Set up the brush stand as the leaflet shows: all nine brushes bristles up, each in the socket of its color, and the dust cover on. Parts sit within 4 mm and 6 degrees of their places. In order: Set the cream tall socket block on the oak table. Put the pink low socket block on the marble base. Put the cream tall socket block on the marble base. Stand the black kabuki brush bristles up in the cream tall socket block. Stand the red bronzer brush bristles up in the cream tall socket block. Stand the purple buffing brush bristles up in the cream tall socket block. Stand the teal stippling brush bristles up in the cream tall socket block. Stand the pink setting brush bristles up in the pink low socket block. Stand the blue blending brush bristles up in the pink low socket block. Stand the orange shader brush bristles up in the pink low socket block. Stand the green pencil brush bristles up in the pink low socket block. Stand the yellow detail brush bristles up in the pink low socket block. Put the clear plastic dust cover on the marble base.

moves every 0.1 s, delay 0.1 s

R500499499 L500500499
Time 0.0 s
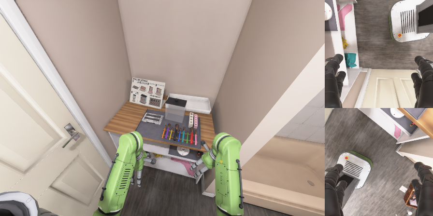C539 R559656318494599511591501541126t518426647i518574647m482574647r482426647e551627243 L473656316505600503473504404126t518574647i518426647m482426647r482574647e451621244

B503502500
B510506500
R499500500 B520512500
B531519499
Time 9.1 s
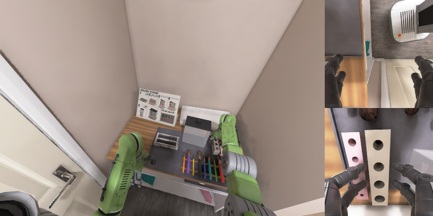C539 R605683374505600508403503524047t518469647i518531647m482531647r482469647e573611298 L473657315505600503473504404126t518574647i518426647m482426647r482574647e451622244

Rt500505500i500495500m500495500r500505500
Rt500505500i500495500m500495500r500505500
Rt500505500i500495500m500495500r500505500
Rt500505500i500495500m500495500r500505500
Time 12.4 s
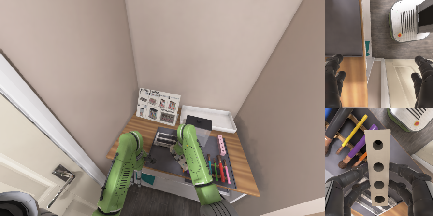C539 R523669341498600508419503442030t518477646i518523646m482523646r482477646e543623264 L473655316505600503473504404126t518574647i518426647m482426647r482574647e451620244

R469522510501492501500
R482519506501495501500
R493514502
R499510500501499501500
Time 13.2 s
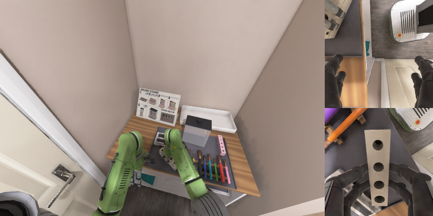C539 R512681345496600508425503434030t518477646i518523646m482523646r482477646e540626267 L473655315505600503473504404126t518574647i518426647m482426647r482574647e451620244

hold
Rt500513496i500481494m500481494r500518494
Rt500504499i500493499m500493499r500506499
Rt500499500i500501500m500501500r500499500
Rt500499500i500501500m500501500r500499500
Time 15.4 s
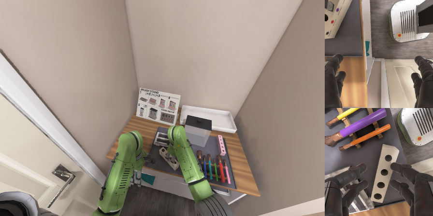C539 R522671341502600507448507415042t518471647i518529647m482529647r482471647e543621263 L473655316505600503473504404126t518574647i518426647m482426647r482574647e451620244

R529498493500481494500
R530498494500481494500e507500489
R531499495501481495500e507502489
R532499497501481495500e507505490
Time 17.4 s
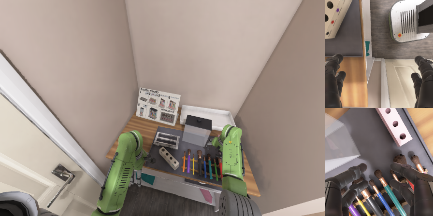C539 R595673355500598521578513439042t518471647i518529647m482529647r482471647e564618271 L473654316505600503473504404126t518574647i518426647m482426647r482574647e451619244

R534504525500480500500
R534504526500481500500
R532505527500482499500
R529505527500482499500
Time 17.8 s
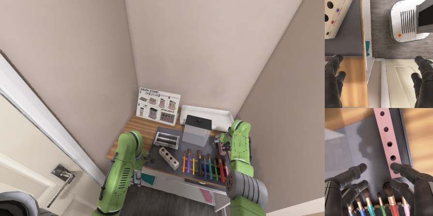C539 R608675364494598519591513460042t518471647i518529647m482529647r482471647e576611286 L473654315505600503473504404126t518574647i518426647m482426647r482574647e451619244

R521506521500486499500
R514505515500491500500
R506503507501496500500
hold
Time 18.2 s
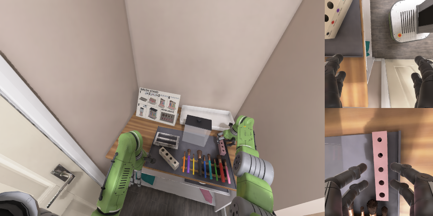C539 R616678372491598516596513476042t518471647i518529647m482529647r482471647e583604295 L473654315505600503473504404126t518574647i518426647m482426647r482574647e450619243

R498499498501500499500
hold
hold
R498504499
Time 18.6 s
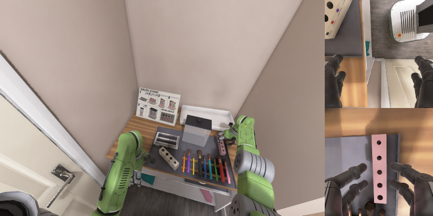C539 R616678372491598518596513477042t518471647i518529647m482529647r482471647e583605295 L473654315505600503473504404126t518574647i518426647m482426647r482574647e451619244

R498509499
R498512498
R499512499
R499511499
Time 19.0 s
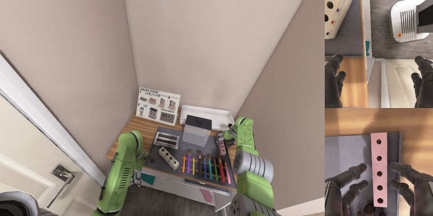C539 R616682372491598517596513477042t518471647i518529647m482529647r482471647e583607295 L473654315505600503473504404126t518574647i518426647m482426647r482574647e451619244

R499509499
R499505499
hold
hold
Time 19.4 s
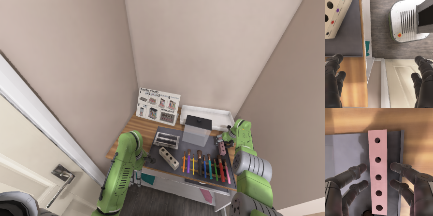C539 R616685372491598517596513477042t518471647i518529647m482529647r482471647e583608296 L473654315505600503473504404126t518574647i518426647m482426647r482574647e451619244

R499499498
hold
Rt500503500i500497500m500497500r500503500
Rt500505500i500494500m500494500r500505500
Rt500505500
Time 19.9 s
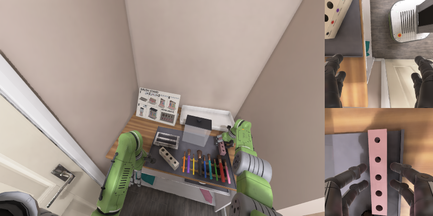C539 R616686372491598517596513477040t518472647i518528647m482528647r482472647e583608295 L473654315505600503473504404126t518574647i518426647m482426647r482574647e451619244

Rt500505500i500494500m500494500r500505500
Rt500505500i500494500m500494500r500505500
Rt500505500i500494500m500494500r500505500
Rt500501500i500499500m500499500r500505500
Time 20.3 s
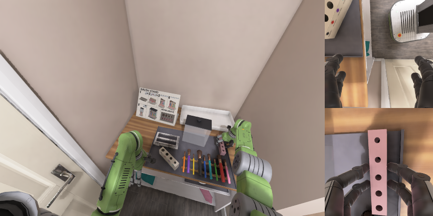C539 R616686372491598517596513477028t518478647i518522647m482522647r482478647e583608295 L473654315505600503473504404126t518574647i518426647m482426647r482574647e451619244

Rt500502500i500497499m500497499r500501500
Rt500508497i500488496m500488496r500510497
Rt500515495i500478492m500478492r500519493
R499498499t500519492i500473488m500473488r500525489
R499490499m500474489e499500500
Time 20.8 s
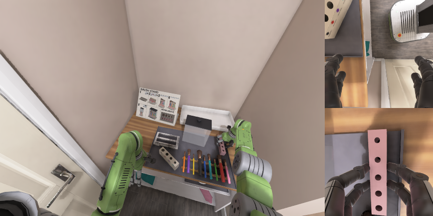C539 R616686372491598517596513477025t518479647i518520647m482520647r482480646e583608295 L473654315505600503473504404126t518574647i518426647m482426647r482574647e451619244

R498480497e497503496
R495467491500504499500e492506488
R490459482500509500500t500517493
R481458474500514500500
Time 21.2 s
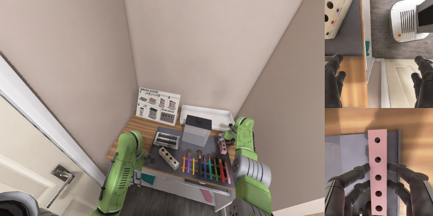C539 R614675368493598518595512471024t518480646i518520647m482520647r482480646e579611290 L473654315505600503473504404126t518574647i518426647m482426647r482574647e450619243

R473465469500518500500
R466473470499520500500
R462480475499520500500
R458486480499521500500
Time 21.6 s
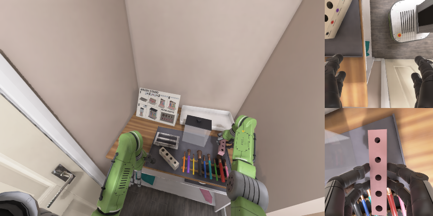C539 R602663358499598520584512447024t518480646i518520647m482520647r482480646e569615277 L473654315505600503473504404126t518574647i518426647m482426647r482574647e451619244

R455490484499521500500
R453492488500521501500
R451494491500520501500
R449497495500520500500
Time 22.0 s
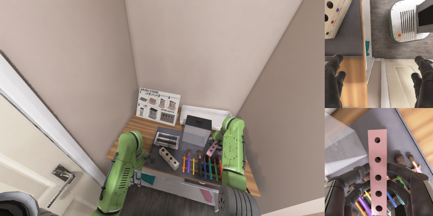C539 R583660352505598520565512425024t518480646i518520647m482520647r482480646e559619268 L473654315505600503473504404126t518574647i518426647m482426647r482574647e451619244

R448498499499521500500
R445500503499521500500
R445502507500520500500
R444504511501520500500
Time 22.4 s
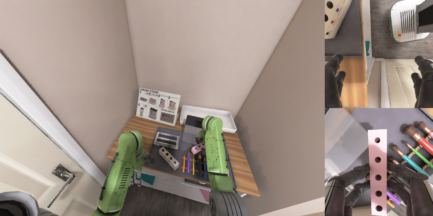C539 R562660354512598518541511409024t518480646i518520647m482520647r482480646e551621269 L473654316505600503473504404126t518574647i518426647m482426647r482574647e451619244

R444504514501520501500
R445505516500520501500
R445507519500520500500
R446509522501519500500
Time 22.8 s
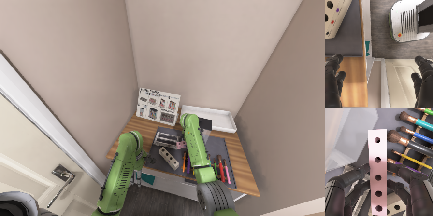C539 R539663361517598513513511401024t518480646i518520647m482520647r482480646e542620279 L473654316505600503473504404126t518574647i518426647m482426647r482574647e451619244

R448510524501518500500
R450512526501517501500
R453514527501516501500
R458519527502515501500
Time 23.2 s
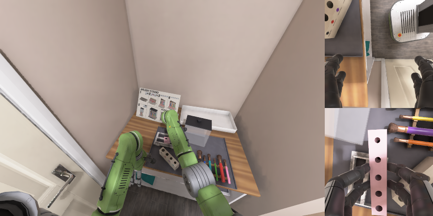C539 R519668371520598509488511401024t518480646i518520647m482520647r482480646e531615293 L473654315505600503473504404126t518574647i518426647m482426647r482574647e451619244

R465522524502513500500
R479521515502508501500
R491516506
R500510501
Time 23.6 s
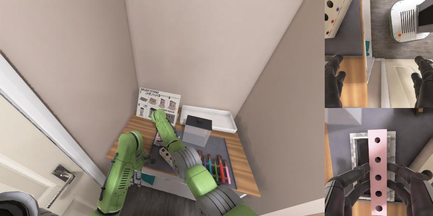C539 R509677378522597507475512404024t518480646i518520647m482520647r482480646e524610302 L473655315505600503473504404126t518574647i518426647m482426647r482574647e452619243

R502503500501500501500
hold
hold
hold
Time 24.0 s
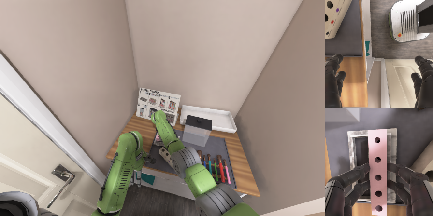C539 R508678379521597508475513404024t518480646i518520647m482520647r482480646e524611303 L473654315505600503473504404126t518574647i518426647m482426647r482574647e451619244

hold
R502498499
hold
hold
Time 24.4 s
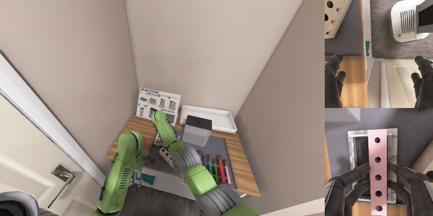C539 R509678379521598508475513404024t518480646i518520647m482520647r482480646e525611302 L473654315505600503473504404126t518574647i518426647m482426647r482574647e451619243

hold
R501501498499500500500
R500503498497500500500
R500504498
R499502499
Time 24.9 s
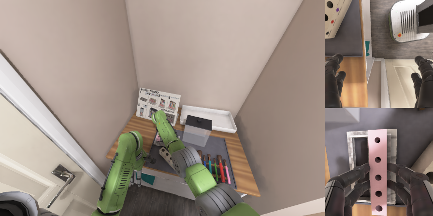C539 R509679379521598505475510404024t518480646i518520647m482520647r482480646e524609304 L473654315505600503473504404126t518574647i518426647m482426647r482574647e451619244

R499502498
R500502499
R502504499501499502500
R502504498
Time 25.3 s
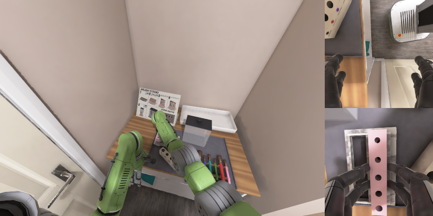C539 R508681379521598505475510404024t518480646i518520647m482520647r482480646e524610304 L473654315505600503473504404126t518574647i518426647m482426647r482574647e451619243

R502504498501500503500
R502503498
hold
R501500499
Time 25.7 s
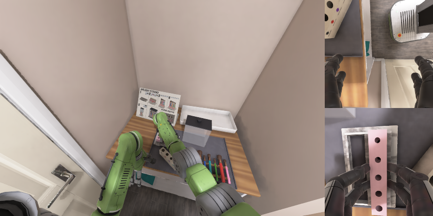C539 R509682378517598506475510404024t518480646i518520647m482520647r482480646e525612303 L473654315505600503473504404126t518574647i518426647m482426647r482574647e451619243

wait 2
Rt500513495i500480492m500481492r500518493
Rt500504499i500493498m500493498r500506498
Rt500499500i500501500m500501500r500499500
Rt500499500i500501500m500501500r500499500
Rt500498500i500502500m500502500r500499500
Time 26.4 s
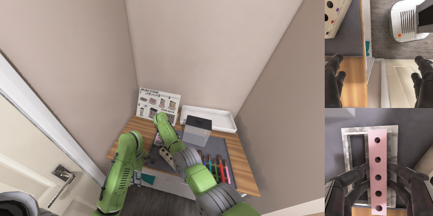C539 R509683379518598506475510404030t518477647i518523647m482523647r482478646e525612303 L473655315505600503473504404126t518574647i518426647m482426647r482574647e451619244

Rt500498500i500502500m500502500r500498500
Rt500495500i500506500m500506500r500495500
Rt500491500i500510500m500510500r500490500
Rm500508500
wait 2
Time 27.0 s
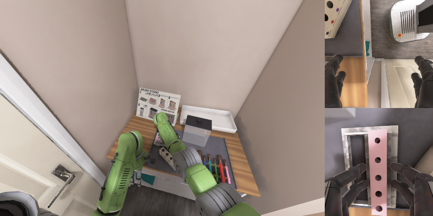C539 R509683379518598506475510404047t518469647i518531647m482531647r482469647e525612303 L473654315505600503473504404126t518574647i518426647m482426647r482574647e451619244

hold
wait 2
R500497498
R500491498
R501484497
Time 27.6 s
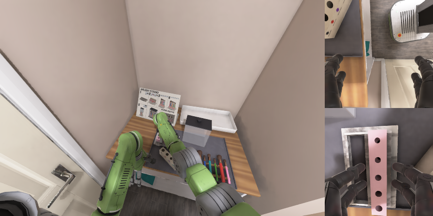C539 R509682378518598506475511404049t518468647i518533647m482532647r482467646e525612302 L473655315505600503473504404126t518574647i518426647m482426647r482574647e451619243

R502478492500503502500
R504476484501507503500
R506480474501512505500
R508486465502515506500
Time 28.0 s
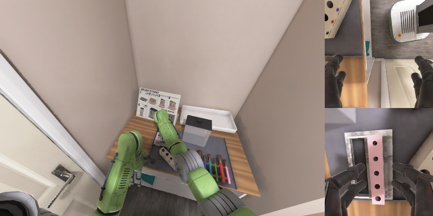C539 R509673374515599507469511406049t518468647i518533647m482532647r482467646e528616296 L473655315505600503473504404126t518574647i518426647m482426647r482574647e451619243

R508491460502517507500
R509494459501518507500
R509497460501518506500
R508500460501517506500
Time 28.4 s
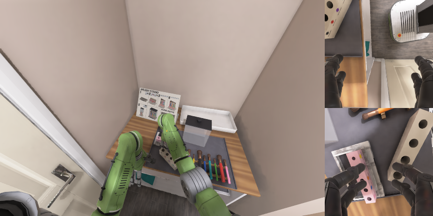C539 R512670359506599508446510416049t518468647i518533647m482532647r482467646e535625281 L473654315505600503473504404126t518574647i518426647m482426647r482574647e451619244

R507503461501516506500
R507505465501515506500
R506508473501512505500
R504509482500508503500
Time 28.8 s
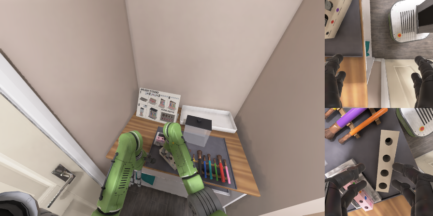C539 R514671344500599511429507430049t518468647i518533647m482532647r482467646e540633268 L473654316505600503473504404126t518574647i518426647m482426647r482574647e451619244

R502506491499504501500
Re501495496
hold
R500500499500500500500
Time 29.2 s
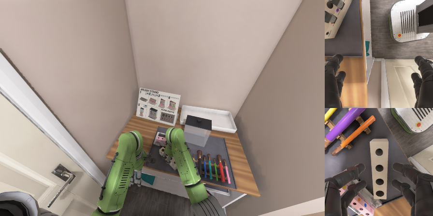C539 R515673341499599510425506434049t518468647i518533647m482532647r482467646e541633265 L473655316505600503473504404126t518574647i518426647m482426647r482574647e451619244

hold
hold
R500504499
R499509500
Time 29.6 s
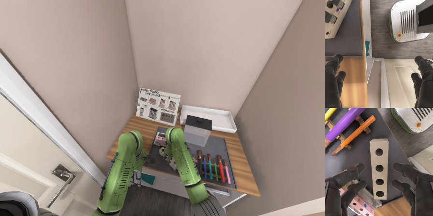C539 R515673341499599510425506434049t518468647i518533647m482532647r482467646e541633265 L473654316505600503473504404126t518574647i518426647m482426647r482574647e451619244

R499513500
R500513500
R501513499
R501511499
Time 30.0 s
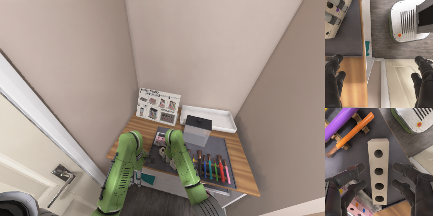C539 R515679342499600510425506434049t518468647i518533647m482532647r482467646e541635265 L473655316505600503473504404126t518574647i518426647m482426647r482574647e451619244

hold
R500501499
hold
hold
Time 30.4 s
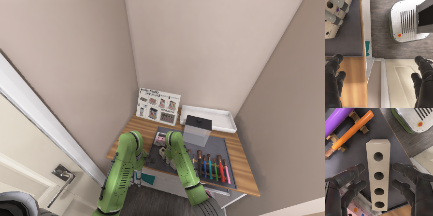C539 R515681342499599510425506434049t518468647i518533647m482532647r482467646e541636264 L473655316505600503473504404126t518574647i518426647m482426647r482574647e451619244

hold
Rt500503500i500497500m500497500r500503500
Rt500505500i500494500m500494500r500505500
Rt500505500
Rt500505500i500494500m500494500r500505500
Rt500505500i500494500m500494500r500505500
Rt500505500i500494500m500494500r500505500
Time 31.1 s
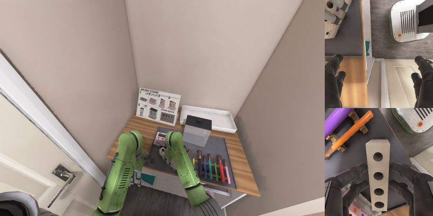C539 R515681342499599510425506434037t518474647i518526647m482526647r482473646e541636264 L473654316505600503473504404126t518574647i518426647m482426647r482574647e451619244

Rt500505500i500494500m500494500r500505500
Rt500503499i500495498m500495498r500504499
Rt500510497i500485495m500485495r500513496
Rt500516494i500476491m500476491r500522492
R500498500t500518493i500474489m500474489r500525490
R501492500
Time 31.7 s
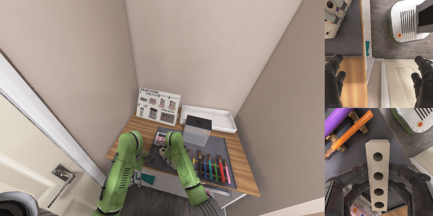C539 R515681342499599510425506434030t518477646i518523647m482523647r482476646e541636264 L473655316505600503473504404126t518574647i518426647m482426647r482574647e451619244

R501484501i500475490r500524491
R501474509501497500500m500475490
R501467518500494500500
R502466530500491500500
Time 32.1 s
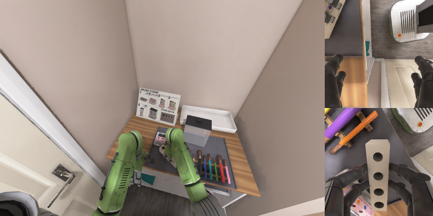C539 R515672345498599510428506431030t518477646i518523646m482522647r482476646e540632269 L473654316505600503473504404126t518574647i518426647m482426647r482574647e451619244

R504470540500488500500
R505477547501486500500
R505484549501486500500
R505491550501485499500
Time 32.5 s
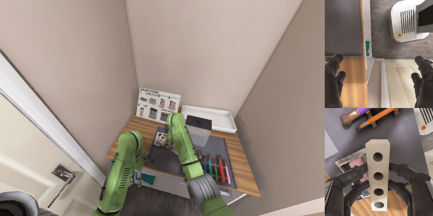C539 R517663363497600509442505419030t518477646i518523646m482522647r482476646e538622286 L473655315505600503473504404126t518574647i518426647m482426647r482574647e451619244

R504495550501484499500
R502500547501483499500
R500506543501483499500
R497515531501484499500
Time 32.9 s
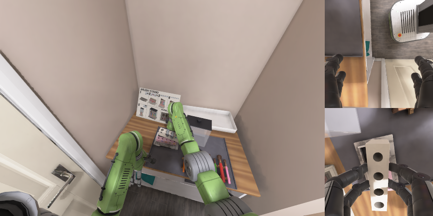C539 R518664383497600507463505407030t518477646i518523646m482522647r482476646e536609304 L473654315505600503473504404126t518574647i518426647m482426647r482574647e451619243

R495521519501487500500
R496521507501492500500
R498516502
R499509499
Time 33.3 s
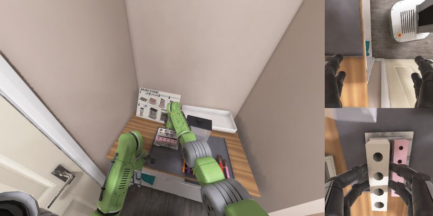C539 R517672389497600506475505403030t518477646i518523646m482522647r482476646e535606309 L473654315505600503473504404126t518574647i518426647m482426647r482574647e451619243

R500502498
hold
hold
R500501499501499501500
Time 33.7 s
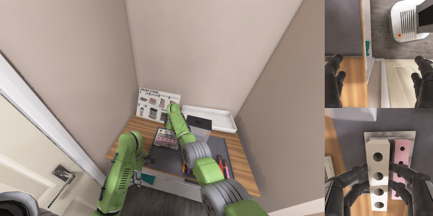C539 R516673389496600507475506403030t518477646i518523646m482522647r482476646e535607309 L473654315505600503473504404126t518574647i518426647m482426647r482574647e451619243

R500504498502499501500
R500504498
R499502498
R499501499
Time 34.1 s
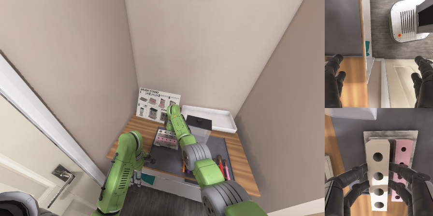C539 R516675389496600508476507403030t518477646i518523646m482522647r482476646e535609308 L473654315505600503473504404126t518574647i518426647m482426647r482574647e451619243

R500503499
R501504499500500501500
R502504498501500502500
R502504498501500502500
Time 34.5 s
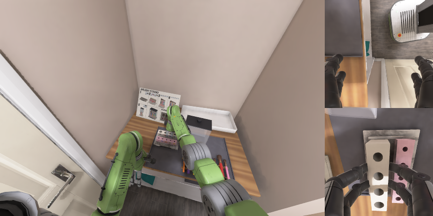C539 R516677389494599508476507403030t519477646i518523646m482522647r482476646e536609308 L473654315505600503473504404126t518574647i518426647m482426647r482574647e451619243

R502503498501500502500
hold
R501500498
hold
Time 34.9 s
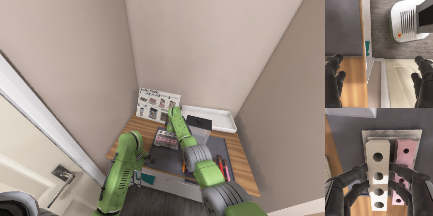C539 R516678389493599509475507403030t518477646i518523646m482522647r482476646e536611307 L473655315505600503473504404126t518574647i518426647m482426647r482574647e451619243

hold
Rt500509497i500487496m500487496r500513496
Rt500501500i500499500m500499500r500501500
Rt500499500i500501500m500501500r500499500
Rt500499500i500502500m500502500r500499500
Rt500498500i500502500m500502500r500499500
Rt500498500i500503500m500503500r500498500
Rt500497500i500503500m500503500r500497500
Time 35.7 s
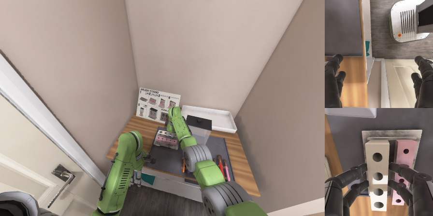C539 R516678389493599509475507403036t518474647i518525647m482525647r482473647e536611307 L473655315505600503473504404126t518574647i518426647m482426647r482574647e451619243

hold
Rt500499500i500503500r500499500
Rr500501500
R500496499i500503500
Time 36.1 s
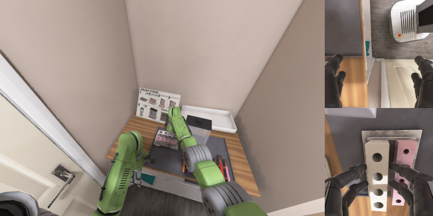C539 R516678389493599509475507403039t519471647i518526646m482527647r482471647e536611307 L473654315505600503473504404126t518574647i518426647m482426647r482574647e451619243

R500489499
R503484494500497500500i500503501m500501500
R507486487501492498500i500501500
R512490479501487497500r500499500
